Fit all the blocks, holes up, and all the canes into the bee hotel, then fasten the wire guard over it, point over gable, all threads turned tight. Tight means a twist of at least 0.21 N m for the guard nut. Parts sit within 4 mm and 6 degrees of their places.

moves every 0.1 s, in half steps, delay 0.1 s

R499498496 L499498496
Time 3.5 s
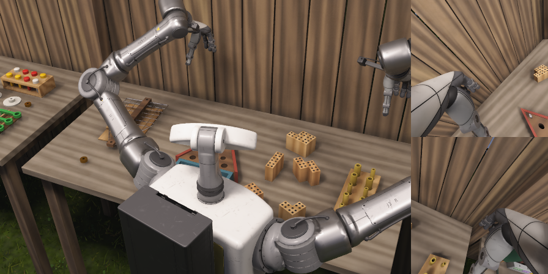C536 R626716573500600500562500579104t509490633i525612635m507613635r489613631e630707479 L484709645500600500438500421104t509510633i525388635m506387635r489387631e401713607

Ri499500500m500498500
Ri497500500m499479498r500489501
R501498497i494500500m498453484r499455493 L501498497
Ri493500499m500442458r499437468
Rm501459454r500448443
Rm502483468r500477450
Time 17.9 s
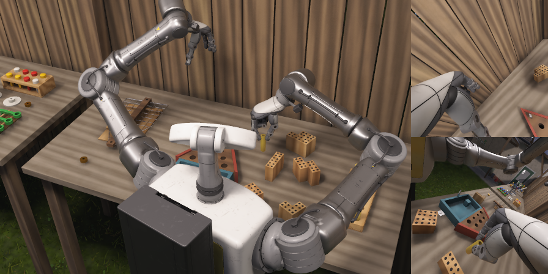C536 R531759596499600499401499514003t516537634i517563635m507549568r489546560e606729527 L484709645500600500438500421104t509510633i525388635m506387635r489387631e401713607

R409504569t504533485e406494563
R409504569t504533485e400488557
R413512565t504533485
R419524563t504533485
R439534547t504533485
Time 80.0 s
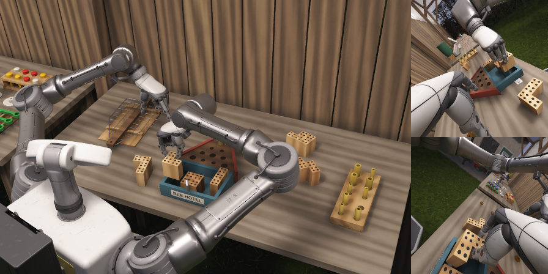C536 R458764579499600499411500546012t515530634i516568635m507548568r489547560e533713499 L443755625500600500410500544070t509508634i516390635m507453580r489457571e343729611

R500510500496498501500t504535486e493504511
R499512498t504535486e498506505
R500510496t504535486e500508504
R500508496t503535486
Rt503535486
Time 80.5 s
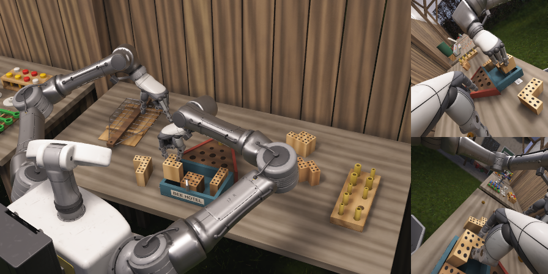C536 R458767579498600497411500545012t515530634i516568635m507548568r489547560e533715500 L443755625500600500410500544070t509508634i516390635m507453580r489457571e343729611

Rt503535486
Rt503535486
Rt503535486
R499502498t503535486
R501520497t503535486
R500538496t503535486
R500548496t503535486
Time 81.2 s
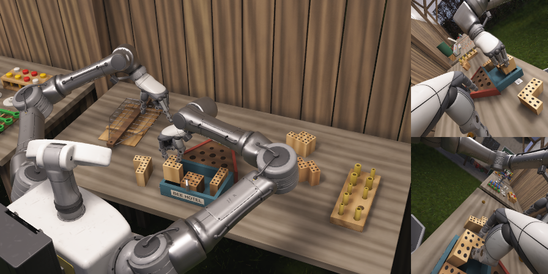C536 R458769579498600497411500545012t515530634i516568635m507548568r489547560e533716500 L443755625500600500410500544070t509508634i516390635m507453580r489457571e343729611

R499548496t502527491i505473490
R499540498t500509498i501491498
R501530497t500499500i499500500e500514504
R500520496i498500499
Rt500499500i499500500
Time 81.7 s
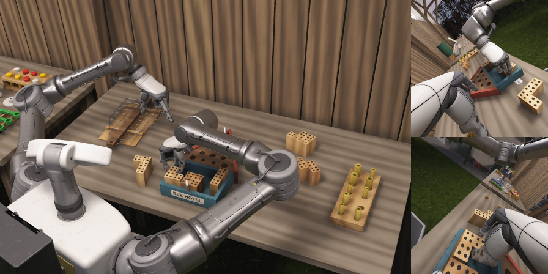C536 R458780579498600496411500545014t515529634i517570636m507548568r489547560e534722501 L443755625500600500410500544070t509508634i516390635m507453580r489457571e343729611

Ri499500500
R500494496t500498500i500502500 L500496496
R501474497t499495499i500506499m500499503r500499503 L498486488500508500500
R503450497t500500499i500502499m500499505r500498505 L492478479500516500500
R518440491500506500500t501503500i500499500m500500506r500499506 L488486468501526502500
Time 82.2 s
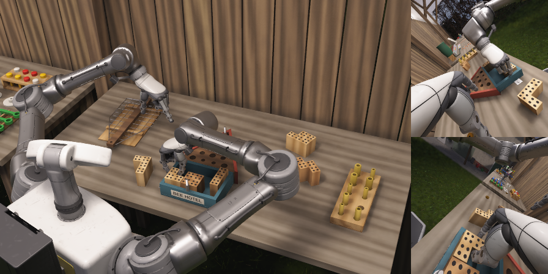C536 R458780579498600497411500545019t514526634i516573636m507548569r489546561e534721501 L443754624500600500411500545070t509508634i516390635m507453580r489457571e343729611

R538444481500514500500m499500507r500499506 L485502461501536502500
R570462471500522500500m500500502r501499505e532472437 L486514458500540500500
R597482463500530500500m500500502r501499504 L487518460500540500500
R608492459502534499500m500500502 L486522463500540500500
R610496456501534497500 L486524463498540501500
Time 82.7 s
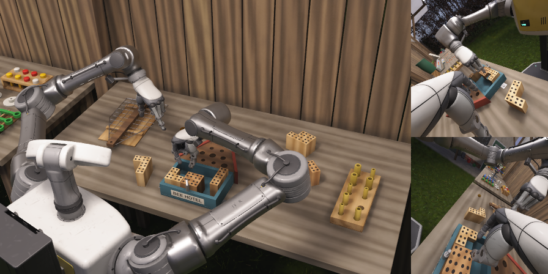C536 R474768573498600497421500561015t515528634i516572636m507547576r490544570e542714483 L439756615500600501431500573070t509508634i516390635m507453580r489457571e345732611

R608498457499534498500t500501500m500500502e530494410 L484524463499540503500e517514504
R608498459500534500500m500500502e522492412 L485522465501540502500e517512506
R608496459500536500500m500500502 L486522463500540500500e521514505
R608496459499536498500 L486524463500540500500
R608496459499534498500 L487524464499538503500
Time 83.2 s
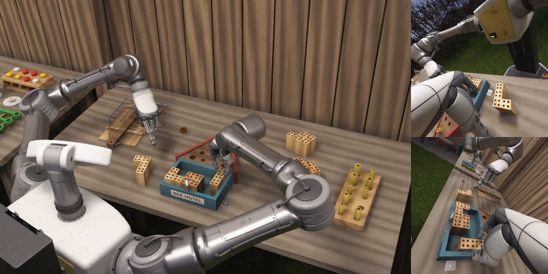C536 R503768563497600499444499583014t515529634i516572636m507547579r490544571e548713458 L435763606501600501462500592070t509508634i516390635m507453580r489457571e347736612

R608496459499534498500e507494429 L485522465498538501500
R608498459499534498500e504494432 L485524465500540500500
R607496460501534497500e501496440 L485526465500540500500
R608498459501536497500 L487528464501540502500
R608498459499536498500 L488528468501538502500
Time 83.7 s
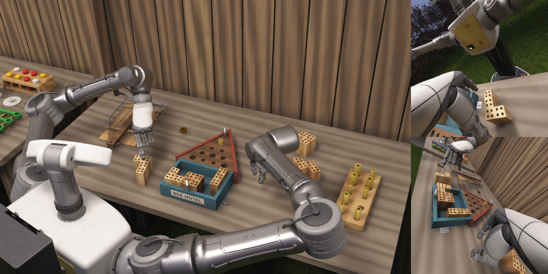C536 R529767554498600500469500595014t515529634i516572636m507547580r490544571e549712443 L431769598501600500493500600070t509508634i516390635m507453580r489457571e350739613

R608496459499534498500 L489528476500530500500
R607494460499534498500 L491526482498522501500
R605496460499534496500e495498470 L494516489498512501500
R607496460499536496500e495498476
R607496461501536497500e497502480
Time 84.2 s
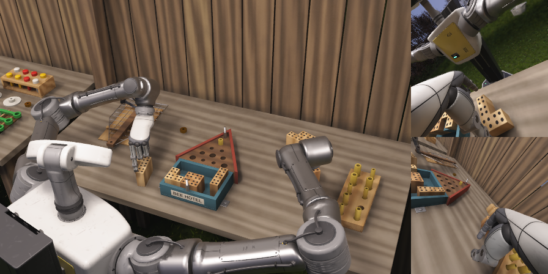C536 R557767543498600500500500600014t515529634i516572636m507547580r490544571e548712431 L429775592500600500517500599070t509508634i516390635m507453580r489457571e354743613

R605500462501534497500e499506487
R599512462499534498500e500506496
R590522466499530496500
R560530477499520498500
R528530489499510498500
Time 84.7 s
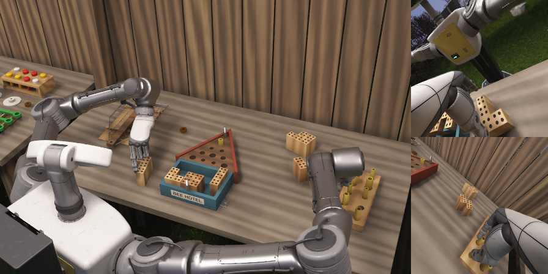C536 R586770533499600500532500595014t515529634i516572636m507547580r490544571e548714426 L429775592500600500517500599070t509508634i516390635m507453580r489457571e354743613

R506520498
R498506501
hold
hold
hold
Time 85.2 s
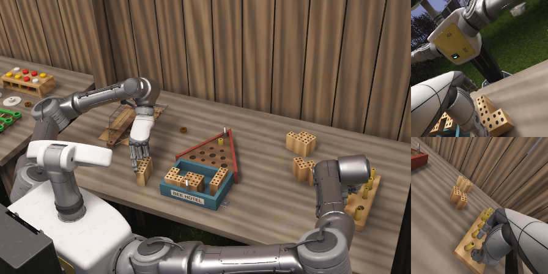C536 R588774532500600500534500594014t515529634i516572636m507547580r490544571e548715426 L429775592500600500517500599070t509508634i516390635m507453580r489457571e354743613

hold
R496498500
R494498502
hold
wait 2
L499516496t501497500i500502500
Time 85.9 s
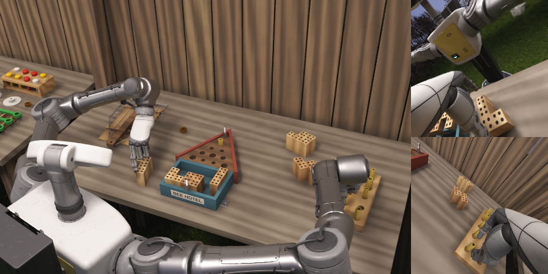C536 R588774533500600500534500594014t515529634i516572636m507547580r490544571e548715427 L429775592500600500517500599070t509508634i516390635m507453580r489457571e354743613

L498534494t501493500i500506500
L499538496t502491500i500508500
L499530498502500499500t502490500i500508499
L497516499t500501500i500508500
Lt500493501i500507501
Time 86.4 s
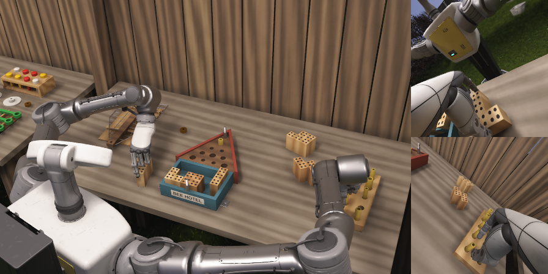C536 R588774533500600500534500594014t515529634i516572636m507547580r490544571e548715427 L430783592500600500517500599058t510500634i516398635m507453580r489457571e353747613

L497498499500500500500t501478501i501520502m500500497r500499497
Lt502461498i502532499r500500497
Lt502459497i502536498m500500496r500500497
L497500499t502460496i502537497m500500497r500500497
Lt502460496m500500497r500500497
